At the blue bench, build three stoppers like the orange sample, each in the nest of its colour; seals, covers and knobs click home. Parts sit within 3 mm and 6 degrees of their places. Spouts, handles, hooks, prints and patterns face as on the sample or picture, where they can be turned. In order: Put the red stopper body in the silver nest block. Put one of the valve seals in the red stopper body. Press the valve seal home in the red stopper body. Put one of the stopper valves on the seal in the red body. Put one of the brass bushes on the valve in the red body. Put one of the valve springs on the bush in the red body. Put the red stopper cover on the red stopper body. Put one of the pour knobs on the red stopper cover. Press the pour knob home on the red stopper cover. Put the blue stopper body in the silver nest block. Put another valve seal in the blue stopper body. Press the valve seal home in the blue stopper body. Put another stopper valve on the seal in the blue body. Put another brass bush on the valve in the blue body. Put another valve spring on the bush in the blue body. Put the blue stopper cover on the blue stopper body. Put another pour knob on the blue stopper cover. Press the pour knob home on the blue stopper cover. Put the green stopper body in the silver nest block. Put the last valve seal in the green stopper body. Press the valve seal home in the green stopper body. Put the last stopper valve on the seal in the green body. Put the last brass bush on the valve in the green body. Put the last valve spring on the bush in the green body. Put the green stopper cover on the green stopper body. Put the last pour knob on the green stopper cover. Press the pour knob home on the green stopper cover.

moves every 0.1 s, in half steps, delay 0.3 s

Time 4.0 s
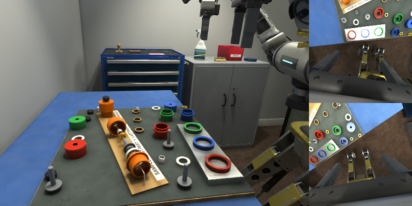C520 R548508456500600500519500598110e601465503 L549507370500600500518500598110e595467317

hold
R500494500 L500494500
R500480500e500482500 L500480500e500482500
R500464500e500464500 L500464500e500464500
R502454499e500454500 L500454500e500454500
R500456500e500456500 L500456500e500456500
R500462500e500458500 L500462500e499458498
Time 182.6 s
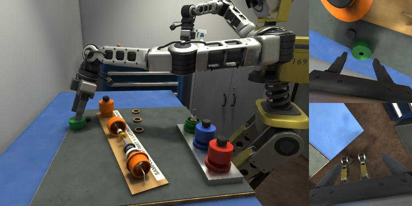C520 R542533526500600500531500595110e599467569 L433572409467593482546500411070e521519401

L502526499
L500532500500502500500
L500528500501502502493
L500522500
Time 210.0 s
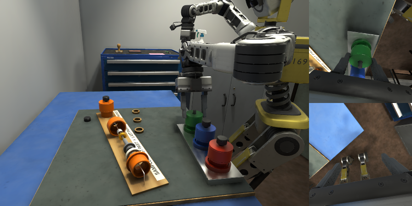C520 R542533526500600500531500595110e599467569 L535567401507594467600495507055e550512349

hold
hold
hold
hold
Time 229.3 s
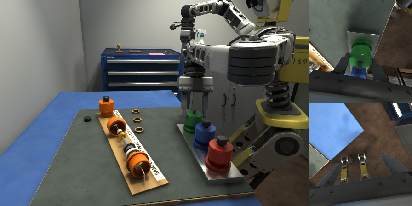C520 R542533526500600500531500595110e599467569 L535567401502593462600500504055e549514351

L497502500
L497498500498496501500
L497494500
hold
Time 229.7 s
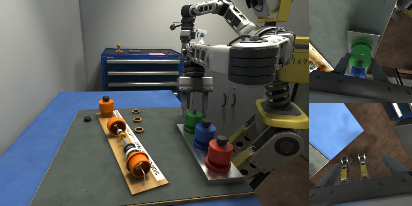C520 R542533526500600500531500595110e599467569 L535567401503593462600500507055e549514351

hold
hold
L497506500
L499514498
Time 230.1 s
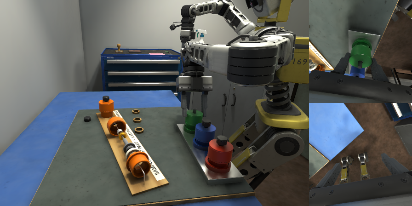C520 R542533526500600500531500595110e599467569 L535566401503592462600500508055e548514351

hold
L499510498
hold
hold
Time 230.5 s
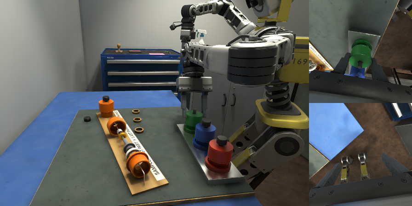C520 R542533526500600500531500595110e599467569 L535567401503592462600500508055e548514351

L499508498501500502500
L499508498501500502511
hold
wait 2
L500496500
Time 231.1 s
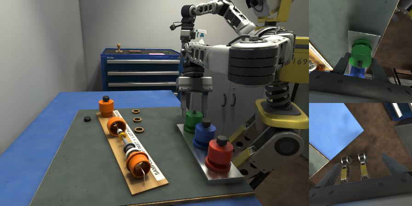C520 R542533526500600500531500595110e599467569 L534568401503593462600500508066e549514351

L498484501
L497468502
L488460504503494500500
L473460507506486501500
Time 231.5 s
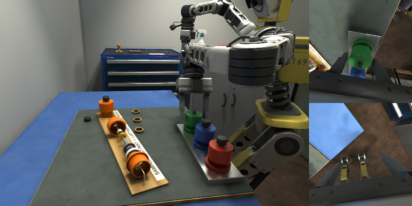C520 R542533526500600500531500595110e599467569 L534567401503593462600500508066e549514351

L455464512510476500500
L439468518514470502500
L431472520515468504500
L428474519513466505473
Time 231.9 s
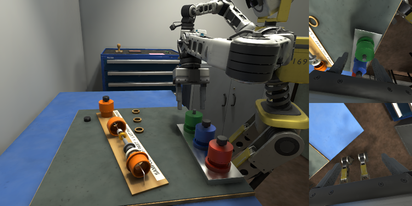C520 R542533526500600500531500595110e599467569 L529558402506594467598500518066e547512352

L426476520515464507500
L426480520515464507500
L426484520514464510500e478492521
L425486521512464511500e479492522
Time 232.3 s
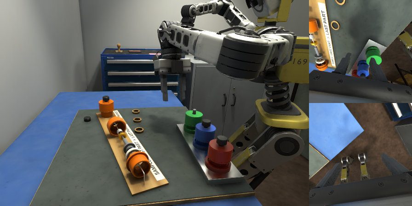C520 R542533526500600500531500595110e599467569 L513552406510597479591500542039e543511356

L423488520512466511500e480494527
L423490520512466511500e480498524
L424492517511464512500e478494528
L422494518509464513500e480498527
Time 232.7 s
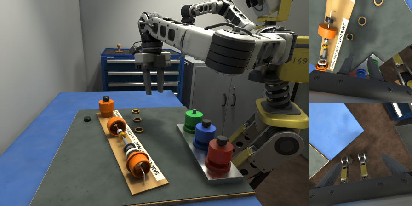C520 R542533526500600500531500595110e599466569 L499549410508599490578500562039e539509359

L422500518510466515500e479500529
L422504518510466515500
L421506517509464516500
L422510518506464515500
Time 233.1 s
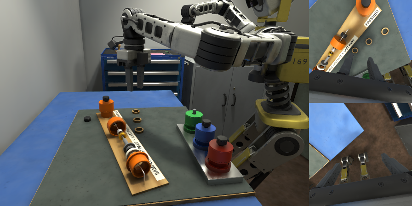C520 R542533526500600500531500595110e599466569 L481548414499600500557500582039e533509367

L424518517506464515500
L421524517504466517500
L420532515503466518500
L423540515503464518500
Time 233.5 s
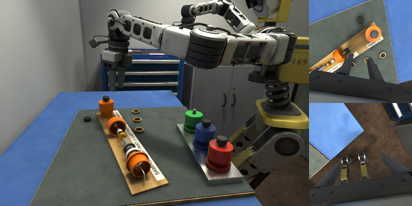C520 R542533526500600500531500595110e599467569 L464550418488599504533500594039e528510375

L429552514503466515500
L436562511502472513500
L449572507499478513500
L460574506500482510500
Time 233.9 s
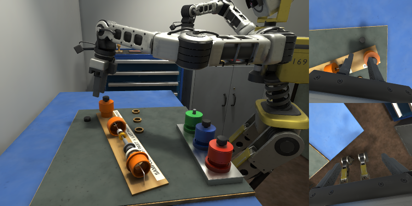C520 R542533526500600500531500595110e599467569 L447558421476597502507500600039e524513386

L473568504500488507500e494524533
L483556504499494506500e496518525
L492532503
hold
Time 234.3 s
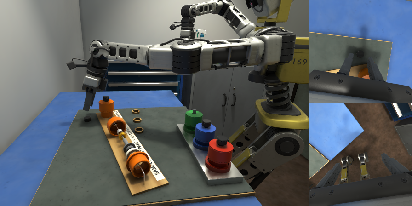C520 R542533526500600500531500595110e599467569 L439571422471596498494500600039e522517394

L499498498500500500500
hold
L500500500
L501494502
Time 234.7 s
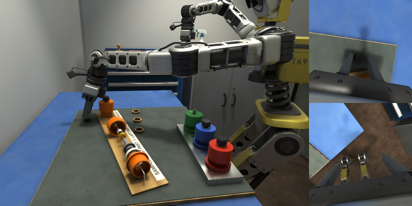C520 R542533526500600500531500595110e599467569 L437577422469595497492501600039e522520397

L501466502
L500436500500500500540
L500428500500500500540
L500438500500500500540
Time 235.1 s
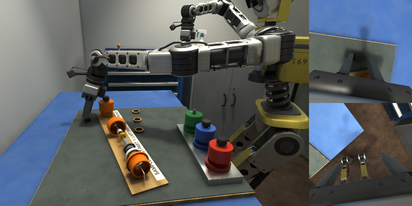C520 R542533526500600500531500595110e599467569 L437574422469595497493501600039e521519397

L500464500500500500531
hold
hold
hold
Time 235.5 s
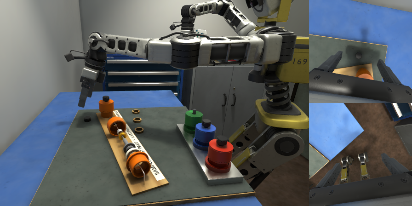C520 R542533526500600500531500595110e599467569 L437562422469595497493501600110e521513396

L499518498500498500460
L498536497502496499460
L498554497502498499460
L500562500500500500469
L501560502
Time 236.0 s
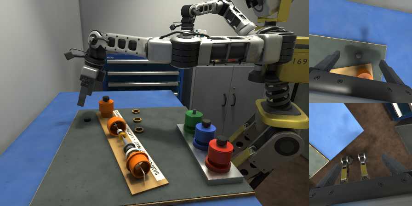C520 R542533526500600500531500595110e599467569 L437564422469595497492501600077e521515397

L500550500
L500536500
L500524500500500500493
L502516499
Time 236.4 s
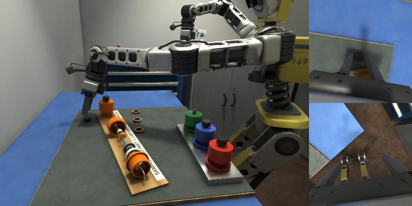C520 R542533526500600500531500595110e599467569 L437576422469595497491500600039e522521398

L500508500
L500504500
hold
L500500500500500500468
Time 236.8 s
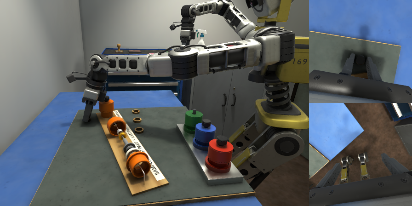C520 R542533526500600500531500595110e599467569 L437581422469595497491500600032e522523399

hold
hold
L500500500
hold
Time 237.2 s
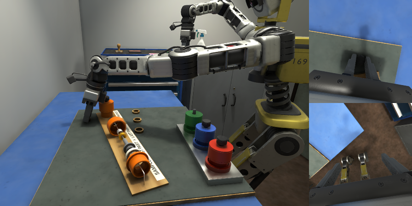C520 R542533526500600500531500595110e599467569 L437582422469595497491500600024e522523399

hold
L500476500
L502450499500502500500e498472484
L514430495500506500500e501466463
L530426494502510499500e508470443
L547426491502516499500e517472424
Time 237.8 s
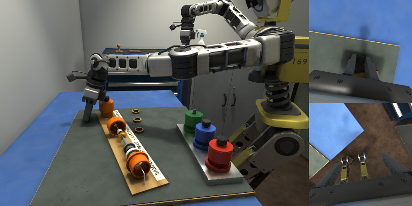C520 R542533526500600500531500595110e599467569 L437576422469595497492500600024e522520397

L562432488500522500500e524476417
L582444484499528498500e538482407
L595454479502534499500e547484403
L606468477500538497500
